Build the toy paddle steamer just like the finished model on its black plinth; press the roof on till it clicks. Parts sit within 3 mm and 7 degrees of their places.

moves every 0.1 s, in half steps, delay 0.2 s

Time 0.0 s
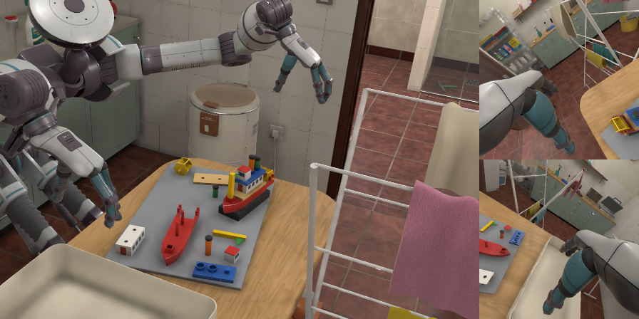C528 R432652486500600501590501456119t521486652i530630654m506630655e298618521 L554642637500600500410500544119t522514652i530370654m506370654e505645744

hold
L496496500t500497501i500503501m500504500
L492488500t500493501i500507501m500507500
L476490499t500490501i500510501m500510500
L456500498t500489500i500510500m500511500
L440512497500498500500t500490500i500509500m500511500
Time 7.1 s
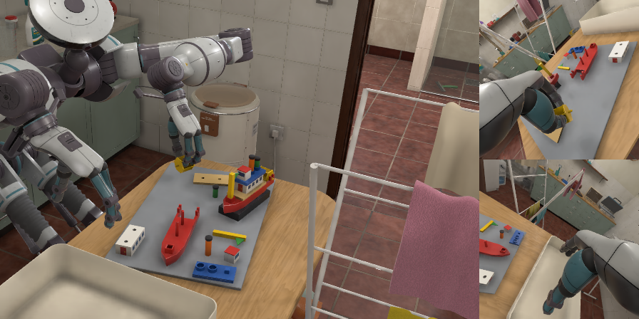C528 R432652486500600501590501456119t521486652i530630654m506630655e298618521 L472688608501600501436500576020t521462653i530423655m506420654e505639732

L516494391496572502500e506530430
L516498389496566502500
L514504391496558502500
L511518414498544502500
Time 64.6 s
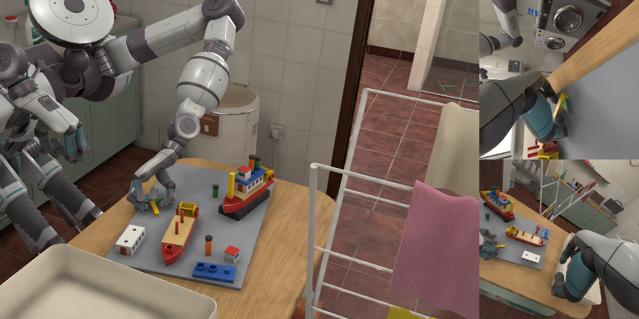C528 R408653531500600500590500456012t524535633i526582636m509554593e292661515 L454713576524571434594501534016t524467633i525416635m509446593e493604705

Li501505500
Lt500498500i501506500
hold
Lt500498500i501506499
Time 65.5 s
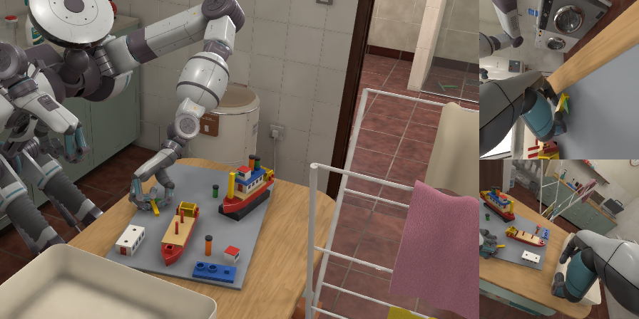C528 R408653531500600500590500456012t524535633i526582636m509554593e292661515 L454713576523571434594501534004t525460633i527426636m509446593e493604705

Lt500500499i501506499
Lt500498498i500505497m500500499
Lt501492496i502509495m500500496
Lt502487494i503512492
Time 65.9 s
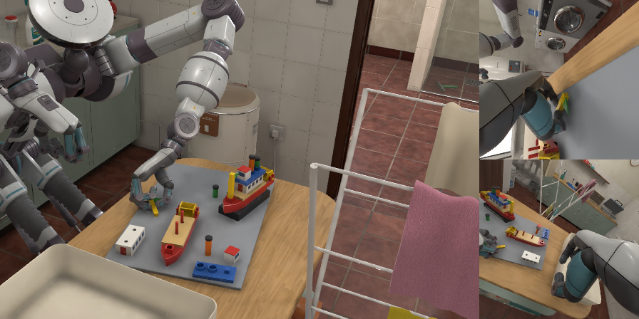C528 R408653531500600500590500456012t524535633i526582636m509554593e292661515 L454712577523571434594501534000t524457634i527428637m509446593e493604705

Li502512493m500500496
Lt502487495i502514493m500500496
Lm500500496
Lt502487494m500500496
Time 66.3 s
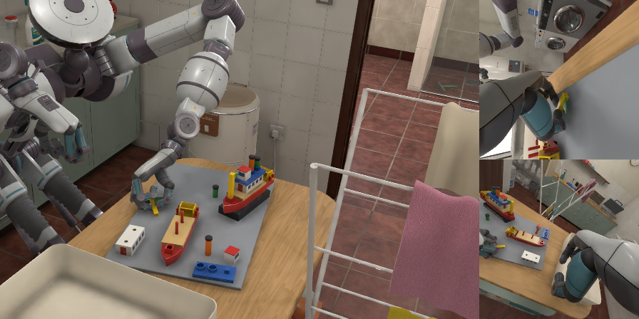C528 R408653531500600500590500456012t524535633i526582636m509554593e292661515 L454713576524571434594501534000t524456632i528429635m509446589e493604705

Lm500500496
hold
Lm500500496
hold
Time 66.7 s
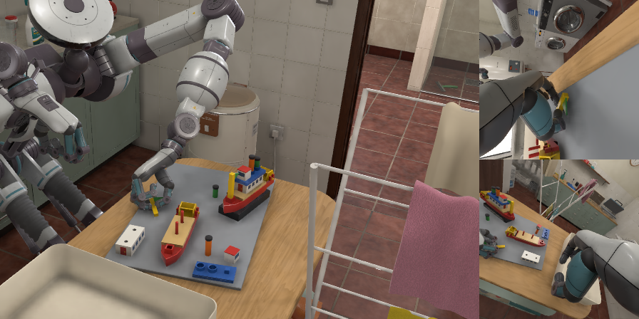C528 R408653531500600500590500456012t524535633i526582636m509554593e292661515 L454712576524571434594501534000t524456633i530429636m509445584e493604705

hold
Lm500499499
L502496502
L502480502504498500500
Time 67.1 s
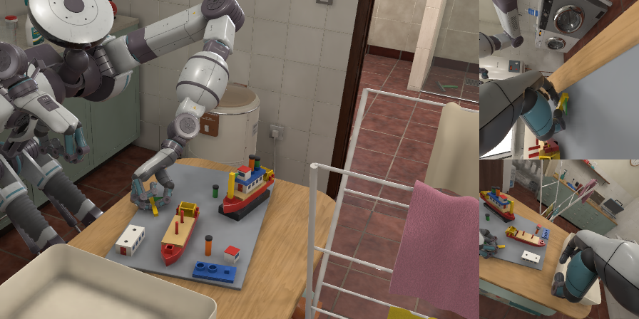C528 R408653531500600500590500456012t524535633i526582636m509554593e292661515 L454712576524571434594501534000t524455633i530429636m509445580e493604705

L500470498506496502500i500513492
L498468494510494503500t502490495i500512493m500500499
L501474490512492503500t502494497i500508495e452438469
L503474488512492505500i500507496e457448474
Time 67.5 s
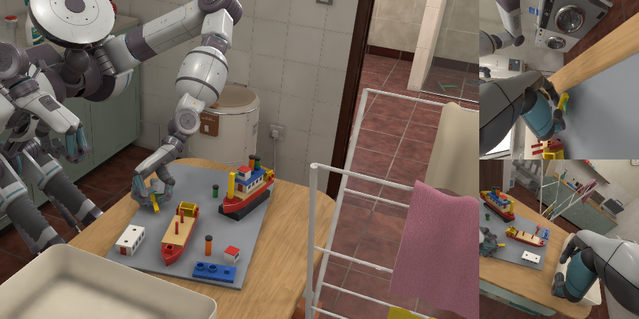C528 R408653531500600500590500456012t524535633i526582636m509554593e292661515 L454709577524573436593501536000t524456633i529429636m509444579e489597704

L505476490512492505500t502495498i500506497e463458478
L500474492512492505500e475472489
L500476492512490505500e490490499
L505476484512490507500e498498498
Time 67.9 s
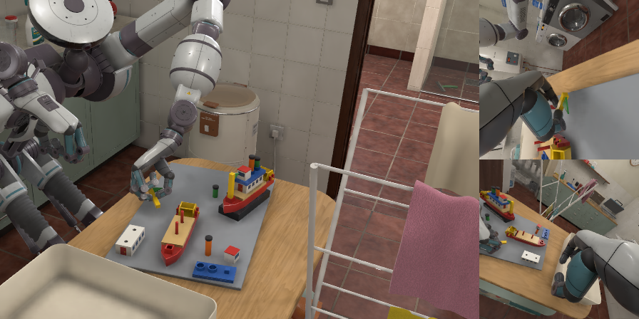C528 R408653531500600500590500456012t524535633i526582636m509554593e292661515 L455703575525579443591501541000t525457633i527430636m509444578e480586698

L507478478516488509500e497500488
L507482474517486511500e495500480
L507482474517486511500e491498475
L507480474516488509500e489496473
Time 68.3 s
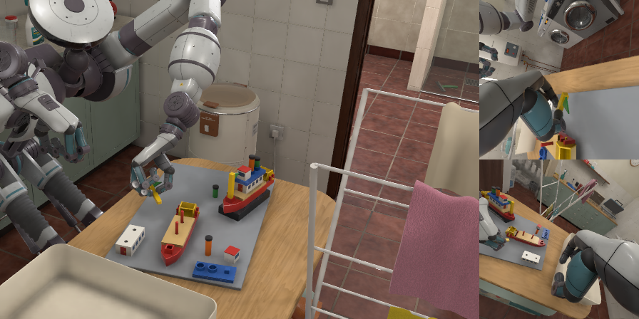C528 R408653531500600500590500456012t524535633i526582636m509554593e292661515 L455699572525585453588501548000t525457633i527430636m509444578e478584697

L507482474516486509500e486494471
L512480463521480515500e484498457
L519474439534472528500e484512429
L525472419542464538500t501494497e493536411
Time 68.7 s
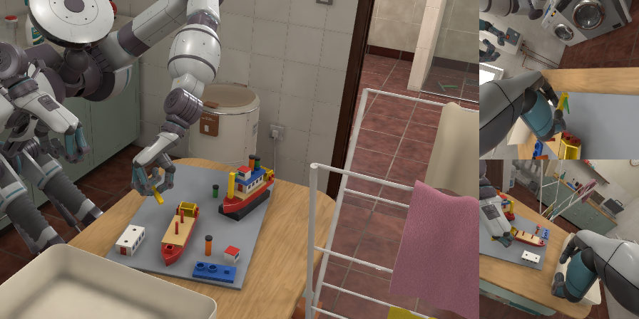C528 R408653531500600500590500456012t524535633i526582636m509554593e292661515 L457695567522592467583500556000t525457633i527430636m509444578e476583691

L527476413542460542500t501492497i502508496e509562410
L531482418539458546500t501491496i502509495e525586417
L533484420535458548500t501489495i502511494e534606428
L533488420531460552500t502488495i502512494e538628430
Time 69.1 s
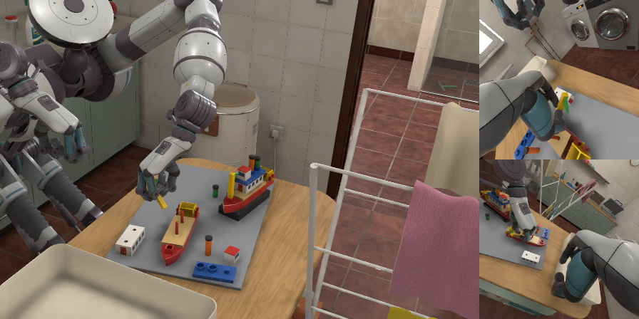C528 R408653531500600500590500456012t524535633i526582636m509554593e292661515 L461690553502600497566501575000t525457633i527430636m509444578e475591674

L535494416527460554500t502487494i502513493e534642432
L535506414523460553500e524648435
Re500500502 L535524418517462553500e515656441
L526538435512468545500e509640454
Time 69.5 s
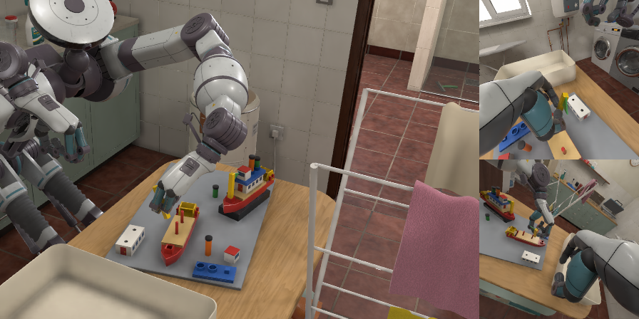C528 R408653531500600500590500456012t524535633i526582636m509554593e292661515 L466686537463591516541500591000t525456633i528430636m509444578e482617658

L516544465506478528500e511604487
L505534488501488514500e514562505
L500520500498494506500t502488494i502512493e514534507
L500508502498498502500t502492497i502508496e508516506
